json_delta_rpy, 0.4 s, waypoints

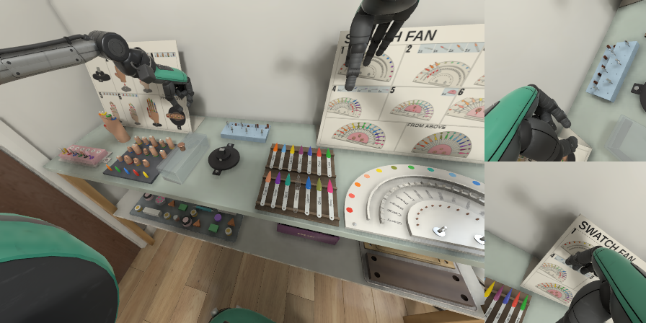R 601 3 256, 0 0 -100, 100 0 0, 96, tips 15 -12 123, 21 106 124, 4 106 125, -13 107 122, -28 104 102. L 565 431 147, 13 14 -98, -92 39 -6, 5, tips 15 -32 125, 15 -61 125, 6 -44 74, -9 -40 66, -21 -39 59. Camera 181 36 403, 61 35 -71, 40 -91 -10

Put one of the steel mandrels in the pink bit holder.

{"right": {"position": {"x": 0.7, "y": 0.5, "z": 0.6}, "rotation": {"roll": 0.0, "pitch": 0.0, "yaw": -0.1}}, "left": {"position": {"x": 64.7, "y": -58.8, "z": -13.2}, "rotation": {"roll": -0.4, "pitch": -0.8, "yaw": -9.1}, "grip": 0.06, "thumb": {"thumb_x": 0.1, "thumb_y": 0.3, "thumb_z": 0.0}, "index": {"index_x": -0.2, "index_y": -0.4, "index_z": 0.0}, "middle": {"middle_x": 0.0, "middle_y": 0.1, "middle_z": -0.8}, "ring": {"ring_x": 0.0, "ring_y": 0.0, "ring_z": -0.5}, "little": {"little_x": 0.2, "little_y": 0.0, "little_z": 0.0}}}
